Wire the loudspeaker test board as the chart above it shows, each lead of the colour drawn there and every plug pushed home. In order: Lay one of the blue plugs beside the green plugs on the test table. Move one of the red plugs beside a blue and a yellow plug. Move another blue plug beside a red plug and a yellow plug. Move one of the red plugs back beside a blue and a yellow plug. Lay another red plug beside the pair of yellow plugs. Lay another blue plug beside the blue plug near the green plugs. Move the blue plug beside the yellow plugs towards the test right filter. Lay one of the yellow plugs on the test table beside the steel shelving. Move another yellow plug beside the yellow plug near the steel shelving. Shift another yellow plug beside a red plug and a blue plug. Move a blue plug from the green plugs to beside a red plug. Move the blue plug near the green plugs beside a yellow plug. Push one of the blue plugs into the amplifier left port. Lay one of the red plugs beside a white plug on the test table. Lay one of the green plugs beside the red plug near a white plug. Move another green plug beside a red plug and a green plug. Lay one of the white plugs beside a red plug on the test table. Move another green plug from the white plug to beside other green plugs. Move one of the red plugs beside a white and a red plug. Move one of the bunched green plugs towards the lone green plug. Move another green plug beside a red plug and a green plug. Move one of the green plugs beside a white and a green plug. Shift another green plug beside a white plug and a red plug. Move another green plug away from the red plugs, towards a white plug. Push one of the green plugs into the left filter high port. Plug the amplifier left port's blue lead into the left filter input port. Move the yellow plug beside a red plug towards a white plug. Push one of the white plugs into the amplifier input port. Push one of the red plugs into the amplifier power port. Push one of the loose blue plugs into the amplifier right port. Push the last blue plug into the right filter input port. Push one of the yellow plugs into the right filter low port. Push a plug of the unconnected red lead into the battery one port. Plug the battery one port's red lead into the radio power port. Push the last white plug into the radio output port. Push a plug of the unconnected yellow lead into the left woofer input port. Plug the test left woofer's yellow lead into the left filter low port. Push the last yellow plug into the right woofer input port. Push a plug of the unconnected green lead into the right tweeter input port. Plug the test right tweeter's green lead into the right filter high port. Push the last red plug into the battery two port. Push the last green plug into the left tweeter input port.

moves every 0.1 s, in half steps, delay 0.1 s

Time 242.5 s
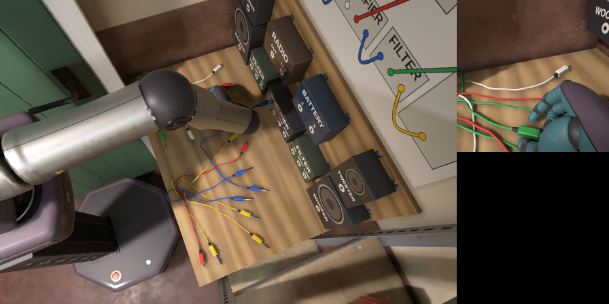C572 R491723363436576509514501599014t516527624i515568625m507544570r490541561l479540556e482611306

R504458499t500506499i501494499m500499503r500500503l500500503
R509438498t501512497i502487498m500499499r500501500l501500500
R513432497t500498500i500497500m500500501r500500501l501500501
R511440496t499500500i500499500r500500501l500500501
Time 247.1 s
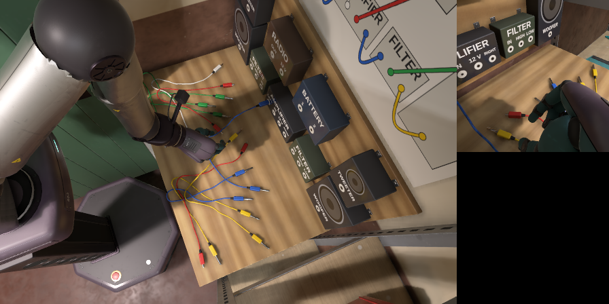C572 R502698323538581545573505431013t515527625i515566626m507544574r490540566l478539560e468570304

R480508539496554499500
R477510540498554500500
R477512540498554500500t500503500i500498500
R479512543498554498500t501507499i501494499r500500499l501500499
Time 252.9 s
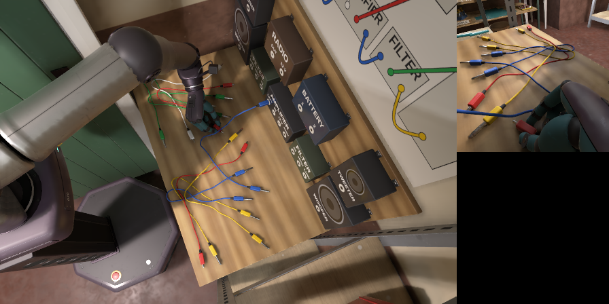C572 R502723342559576474460500408003t517534625i516560625m506544574r490540566l479539559e466616330

Rt501522491i504480492
Rm500500497r500500497l501501497
R499498496t500516494i502483494m500500497r500500497l501501497
R499492496t500509497i498489496m500500497r500500497
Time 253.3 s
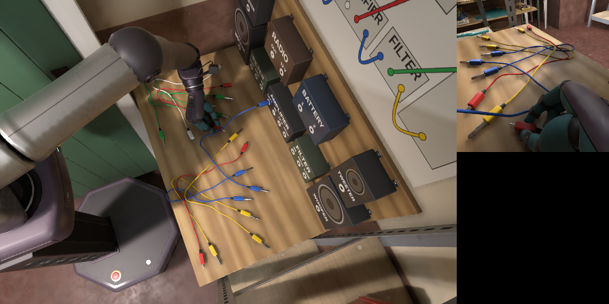C572 R502723342559577474460500408000t516538624i520559625m506544570r490540562l479540556e466616330

R498484498t501511497i499486495m500500497r500500497l500500498
R496474499t502509497i501488496m500500497r500500497l500500498
R496466499t502508498i501491497m500500497l500500498
R496466499m500500497r500501498l500501498e496470501
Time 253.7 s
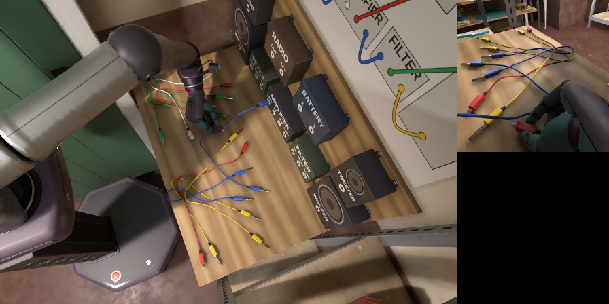C572 R501721342559577474460500408000t516536624i516559625m506544567r491540559l479540553e466614330

R496474499m500500497
R496482499m500501498
Rm500501498r499501499l500501499
hold
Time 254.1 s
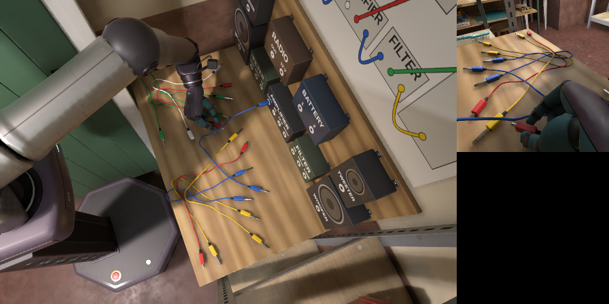C572 R501717342559577474460500408001t516536624i516559625m506544563r491541557l479541552e466610330

hold
Rt502509497r500502499
hold
R500492502500498498500
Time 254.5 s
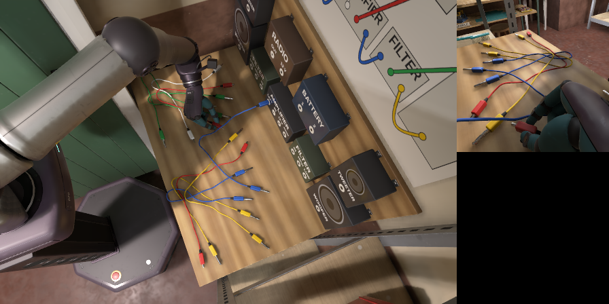C572 R501717342559577474460500408001t516536624i516559625m506545562r490542556l478542551e465610330

R501478506500494498500
R502454519500486500500
R504428531500474500500
R503414546500464500500
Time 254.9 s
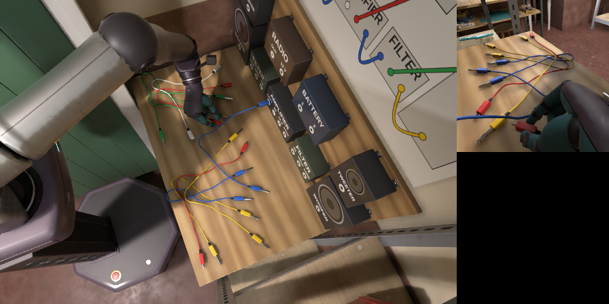C572 R501713344560576477464500407001t516536624i516560625m506545562r490543556l478542551e465607330

R505408554500456500500
R504416560500454500500
R504428562500452500500
R502444562500450500500
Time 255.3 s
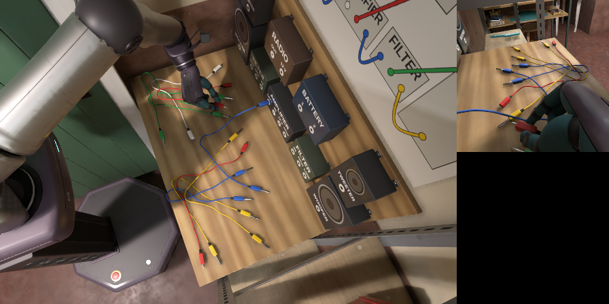C572 R502699353564576491485500401001t516536624i516560625m506545562r490543556l478542551e461596331

R502458562500448500500
R502474560500448500500
R502486558500448500500
R502502558500448498500
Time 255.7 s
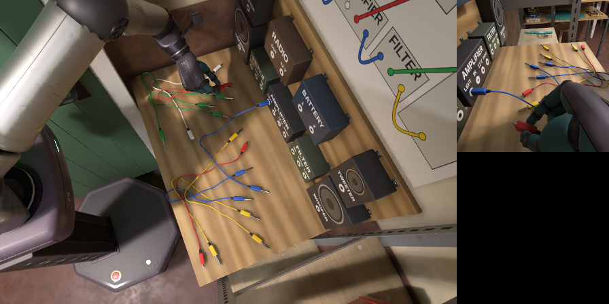C572 R503693364564577508513500401001t516536624i516560625m506545562r490543556l478542551e458588331

R505514556500448498500
R504530558500448500500
R504544558500448500500t502511496i501489496
R504560558500450500500t503513496i502487496
